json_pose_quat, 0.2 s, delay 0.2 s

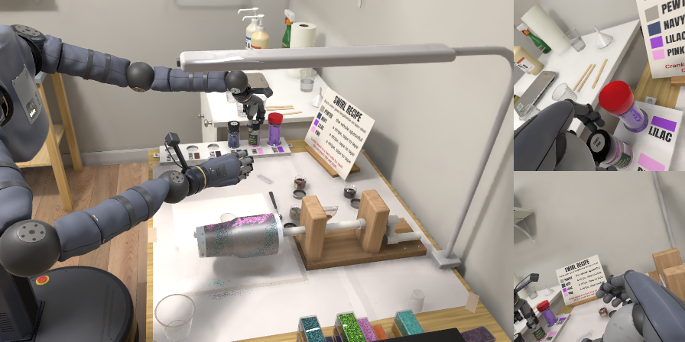R 606 -140 212, 27 87 -41, 95 -17 27, 61, tips 15 9 125, 21 85 125, 3 85 126, -13 86 121, -27 87 109. L 751 257 94, 3 -3 -100, -58 -82 0, 58, tips 15 -11 124, 24 -83 126, 6 -84 126, -10 -41 60, -22 -41 54. Base. Camera 479 -1081 811, 17 81 -56, 98 -19 3
{"right": {"position": [0.606, -0.140, 0.212], "rotation": [0.255, -0.593, -0.593, -0.481], "gripper": 0.061, "thumb": [0.015, 0.009, 0.125], "index": [0.021, 0.085, 0.125], "middle": [0.003, 0.085, 0.126], "ring": [-0.013, 0.086, 0.121], "little": [-0.027, 0.087, 0.109]}, "left": {"position": [0.751, 0.257, 0.094], "rotation": [0.008, 0.953, -0.302, 0.020], "gripper": 0.058, "thumb": [0.015, -0.011, 0.124], "index": [0.024, -0.083, 0.126], "middle": [0.006, -0.084, 0.126], "ring": [-0.010, -0.041, 0.060], "little": [-0.022, -0.041, 0.054]}, "base": [0.000, 0.000, 0.000]}

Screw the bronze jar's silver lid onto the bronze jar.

{"right": {"position": [0.607, -0.140, 0.213], "middle": [0.004, 0.085, 0.126]}, "left": {"position": [0.752, 0.257, 0.102], "gripper": 0.059, "thumb": [0.015, -0.009, 0.124], "index": [0.024, -0.084, 0.126], "middle": [0.006, -0.085, 0.126], "ring": [-0.010, -0.041, 0.065], "little": [-0.021, -0.040, 0.059]}}
